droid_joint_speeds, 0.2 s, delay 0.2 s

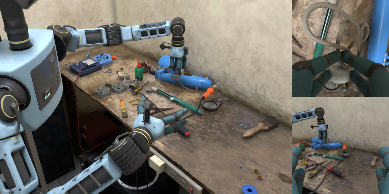R joints 17 27 -1 114 -83 66 -135, 499 -106 317, 35 93 -7, 94 -35 -1, 112, tips 19 -66 131, 19 66 131, -19 66 131, -19 -66 131. L joints 65 53 -49 63 64 -98 -109, 559 469 157, 6 5 -100, 35 93 7, 0, tips 18 5 129, 19 -5 129, -19 -21 133, -19 21 133. Torso joints 640. Camera 508 -789 812, -7 83 -55, 100 8 0

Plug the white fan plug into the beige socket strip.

[0.00, 0.00, 0.00, 0.00, 0.00, 0.00, 0.00, 0.00, 0.000, 0.000, 0.000, 0.000, 0.000, 0.000, 0.000, 0.000, 0.000, 0.000, 0.000, 0.000, 0.10, -0.01, 0.02, -0.01, -0.01, -0.11, -0.01, 1.00, 0.000, 0.000, 0.000, 0.000, 0.000, 0.000, 0.000, 0.000, 0.000, 0.000, 0.000, 0.000, 0.000]
